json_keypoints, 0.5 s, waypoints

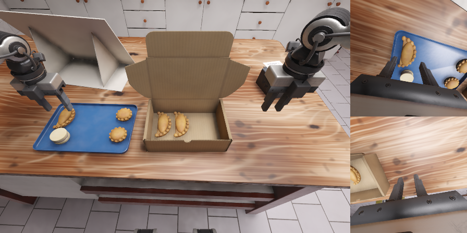R 425 -275 127, 0 0 -100, 0 -100 0, 28. L 477 387 67, 0 0 -100, 1 -100 0, 60. Base. Head 0 52. Camera 116 0 472, 62 0 -78, 0 -100 0
{"right": {"points": [424.9, -274.8, 247.3, 424.9, -250.5, 127.4, 425.0, -298.6, 127.3]}, "left": {"points": [477.7, 386.3, 186.9, 477.9, 346.8, 66.9, 476.7, 426.3, 67.0]}, "base": [0.0, 0.0, 0.000], "head": [0.000, 0.901]}

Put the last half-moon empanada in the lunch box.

{"right": {"points": [424.8, -274.4, 247.6, 424.7, -251.1, 127.5, 424.5, -298.2, 127.6]}, "left": {"points": [480.2, 386.6, 137.4, 480.7, 347.1, 17.3, 479.6, 426.7, 17.5]}, "head": [-0.001, 0.899]}
